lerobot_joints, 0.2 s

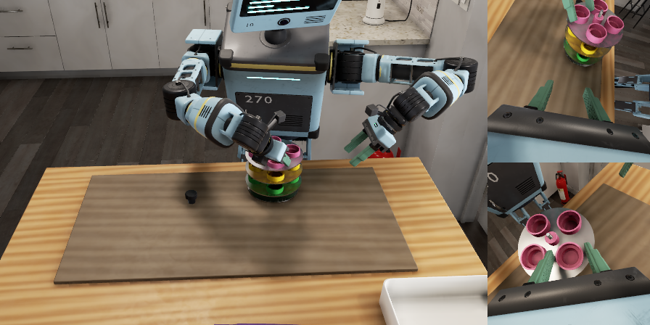R joints 121 4 -85 56 -48 103 -94, 485 35 154, -61 29 -74, 44 90 -1, 58. L joints 140 75 -106 117 -54 61 -45, 446 246 155, 11 -66 -74, -99 -17 1, 58. Torso joints 394. Base. Camera 1614 87 920, -82 -10 -57, -12 99 -1
{"right_j1.pos": 121.0, "right_j2.pos": 4.5, "right_j3.pos": -85.1, "right_j4.pos": 56.4, "right_j5.pos": -47.9, "right_j6.pos": 102.8, "right_j7.pos": -94.4, "right_grip.pos": 53, "left_j1.pos": 140.2, "left_j2.pos": 74.9, "left_j3.pos": -105.5, "left_j4.pos": 117.4, "left_j5.pos": -53.5, "left_j6.pos": 61.0, "left_j7.pos": -45.0, "left_grip.pos": 53, "t1.pos": 393.8, "forward.pos": 0.0, "left.pos": 0.0, "turn_left.pos": 0.0}

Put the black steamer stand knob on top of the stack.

{"right_j1.pos": 121.1, "right_j2.pos": 4.4, "right_j3.pos": -85.1, "right_j4.pos": 56.3, "right_j5.pos": -47.8, "right_j6.pos": 102.9, "right_j7.pos": -94.3, "right_grip.pos": 58, "left_j1.pos": 140.2, "left_j2.pos": 74.9, "left_j3.pos": -105.5, "left_j4.pos": 117.4, "left_j5.pos": -53.5, "left_j6.pos": 61.0, "left_j7.pos": -45.0, "left_grip.pos": 53, "t1.pos": 393.8, "forward.pos": -0.1, "left.pos": -0.2, "turn_left.pos": 0.0}
